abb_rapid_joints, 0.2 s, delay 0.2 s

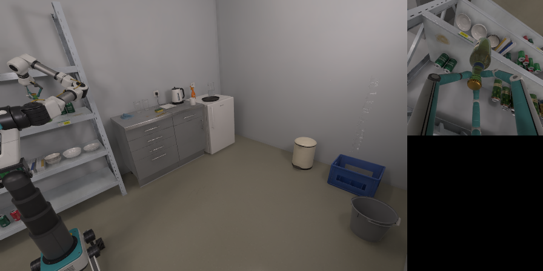R joints 99 46 -56 99 -110 103 134, 625 -200 1338, 64 0 -77, 0 100 1, 22, tips 0 -15 199, 16 11 198, -14 11 199. Torso joints 415. Base. Camera -1303 -323 1518, 72 -55 -41, -64 -76 -10
MoveAbsJ [99.3,46.2,-55.6,98.5,-109.9,102.8,133.6], vmax, fine, tool0;
g_MoveTo 22.0;
Set_thumb [0.0,-14.9,199.3];
Set_index [15.6,11.1,198.5];
Set_middle [-14.1,11.5,199.4];
Set_torso [414.8];
Set_base [0.0,0.0,0.0];

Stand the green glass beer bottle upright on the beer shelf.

MoveAbsJ [98.6,40.1,-57.7,84.4,-115.6,96.4,125.8], vmax, fine, tool0;
g_MoveTo 19.0;
Set_thumb [1.0,3.8,192.4];
Set_index [-17.8,-2.3,186.4];
Set_middle [23.5,-8.5,177.3];
Set_base [0.0,-0.1,0.0];
